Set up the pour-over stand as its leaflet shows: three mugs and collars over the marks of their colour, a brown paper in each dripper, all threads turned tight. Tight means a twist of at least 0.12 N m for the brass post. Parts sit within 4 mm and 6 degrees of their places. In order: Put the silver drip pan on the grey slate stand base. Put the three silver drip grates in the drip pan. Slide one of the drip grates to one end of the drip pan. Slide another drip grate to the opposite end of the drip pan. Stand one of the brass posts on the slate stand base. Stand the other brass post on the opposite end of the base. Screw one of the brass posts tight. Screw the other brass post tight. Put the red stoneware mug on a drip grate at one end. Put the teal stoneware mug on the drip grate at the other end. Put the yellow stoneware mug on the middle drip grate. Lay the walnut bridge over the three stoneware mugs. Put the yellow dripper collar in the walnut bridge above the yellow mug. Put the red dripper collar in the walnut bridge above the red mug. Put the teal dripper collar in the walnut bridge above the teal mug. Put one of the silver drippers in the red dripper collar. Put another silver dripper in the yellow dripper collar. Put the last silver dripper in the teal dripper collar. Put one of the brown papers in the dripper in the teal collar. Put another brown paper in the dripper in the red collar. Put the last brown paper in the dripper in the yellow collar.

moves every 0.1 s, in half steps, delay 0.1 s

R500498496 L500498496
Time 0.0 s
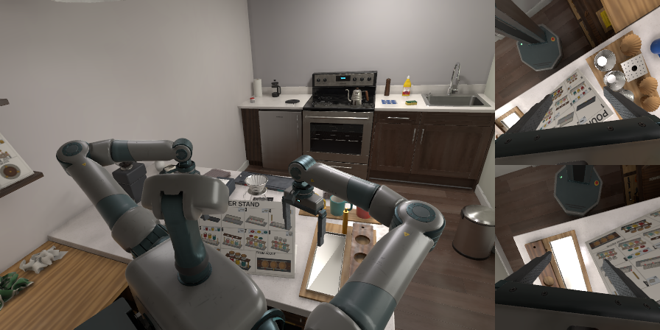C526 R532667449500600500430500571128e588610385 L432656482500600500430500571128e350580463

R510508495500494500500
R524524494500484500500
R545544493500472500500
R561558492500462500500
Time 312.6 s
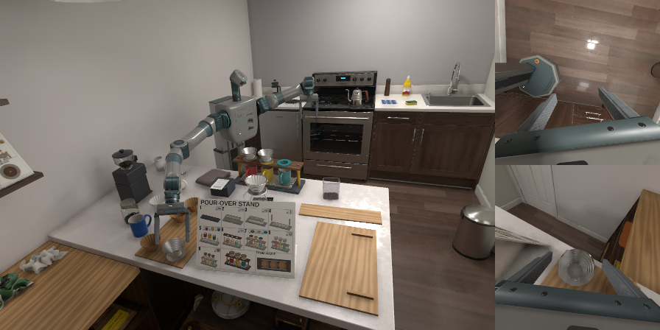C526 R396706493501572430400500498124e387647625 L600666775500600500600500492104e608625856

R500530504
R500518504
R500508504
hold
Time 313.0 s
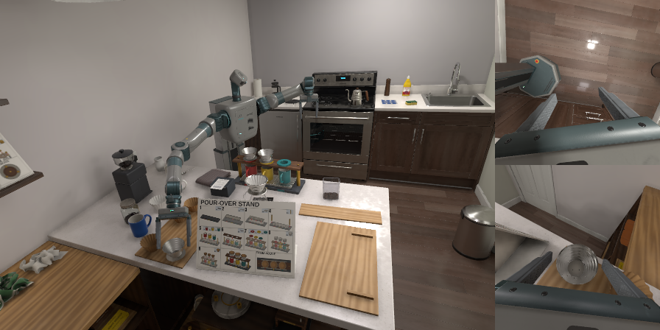C526 R396710493501572430400500498124e388649625 L600666775500600500600500492104e608625856

hold
hold
R500496504500500500460
R500496504500500500460
R500496504500500500460
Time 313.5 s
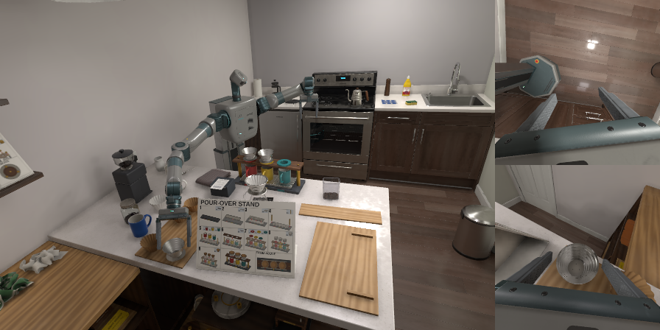C526 R396710494501572430400500498101e388649625 L600666775500600500600500492104e608625856

R500496502500500500490
R500490502500500500490
R500464502500500500490
R504430506
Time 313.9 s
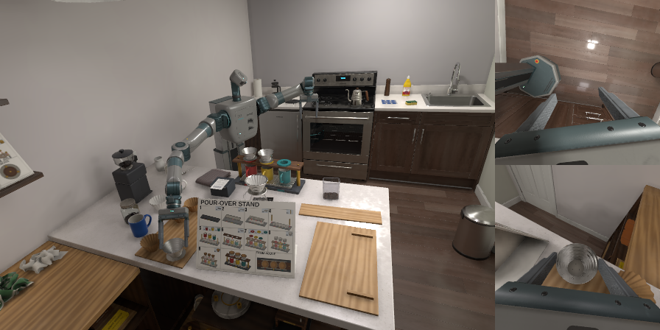C526 R396710493501572431400500498101e388649625 L600666775500600500600500492104e608625856

R512404527500494500500
R525394552500488500500
R540408585500482500500
R555428612500476500500
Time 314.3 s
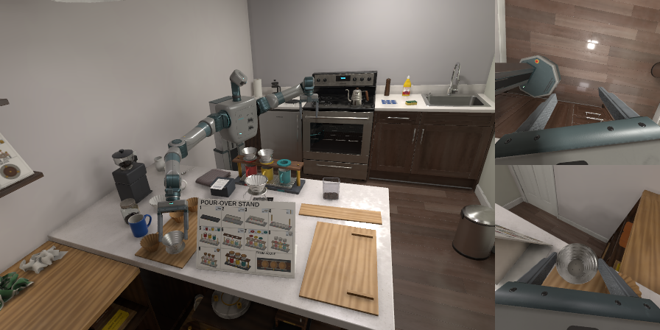C526 R399695499504572431400500494101e378642629 L600666775500600500600500492104e608625856

R563446629500472500500
R569454635500470498500
R569456637500470498500
R571458639500470498500
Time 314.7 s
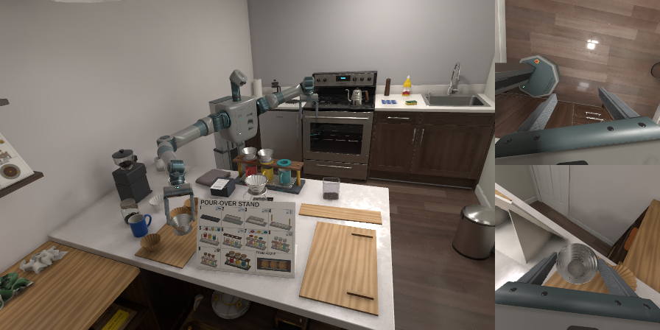C526 R409687519514572432402500480101e360641640 L600666775500600500600500492104e608625856

R571456639500468498500
R571458639502468498500
R571456637502468500500
R575458637502468500500e461506541 Le502500498
